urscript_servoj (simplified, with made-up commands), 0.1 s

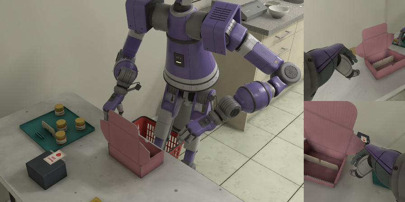R joints 7 28 -27 130 -5 -77 60, 360 -135 116, 7 20 -98, 95 -30 1, 17, tips 15 31 124, 24 63 126, 6 63 125, -10 40 66. L joints -11 61 -3 126 58 -24 14, 361 206 176, 15 -43 -89, -92 27 -29, 25, tips 15 -27 124, 23 -67 125, 6 -67 125, -10 -40 66. Torso joints 496. Base. Camera 1358 671 1054, -72 -44 -54, -54 84 2
right: servoj([0.1264, 0.4900, -0.4652, 2.2747, -0.0800, -1.3397, 1.0493])
right: rq_move(209)
right: set_thumb([0.015, 0.031, 0.124])
right: set_index([0.024, 0.063, 0.126])
right: set_middle([0.006, 0.063, 0.125])
right: set_ring([-0.010, 0.040, 0.066])
left: servoj([-0.1908, 1.0637, -0.0534, 2.1969, 1.0128, -0.4102, 0.2518])
left: rq_move(188)
left: set_thumb([0.015, -0.027, 0.124])
left: set_index([0.023, -0.067, 0.125])
left: set_middle([0.006, -0.067, 0.125])
left: set_ring([-0.010, -0.040, 0.066])
set_torso([0.496])
set_base([0.000, 0.000, 0.0000])

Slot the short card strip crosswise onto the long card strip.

right: servoj([0.1350, 0.6160, -0.3743, 2.2522, 0.0474, -1.3157, 0.9994])
right: set_index([0.024, 0.063, 0.125])
right: set_ring([-0.010, 0.041, 0.066])
left: servoj([-0.1918, 1.0642, -0.0512, 2.1983, 1.0118, -0.4111, 0.2530])
left: rq_move(189)
left: set_ring([-0.010, -0.039, 0.066])
